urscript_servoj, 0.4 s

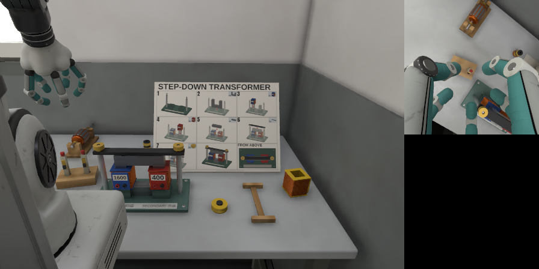R joints -17 -14 134 0 35 125, 473 131 290, 41 13 -90, -25 -94 -25, 60, tips 0 -38 147, 36 -12 147, 22 31 147, -22 30 146, -36 -12 147. Torso joints 665. Base. Camera -178 -231 486, 90 -1 -43, 0 -100 1
servoj([-0.3047, -0.2426, 2.3311, -0.0025, 0.6045, 2.1881])
rq_move(159)
set_thumb([0.000, -0.038, 0.147])
set_index([0.036, -0.012, 0.147])
set_middle([0.022, 0.031, 0.147])
set_ring([-0.022, 0.030, 0.146])
set_little([-0.036, -0.012, 0.147])
set_torso([0.665])
set_base([0.000, 0.000, 0.0000])

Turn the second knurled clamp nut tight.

halt
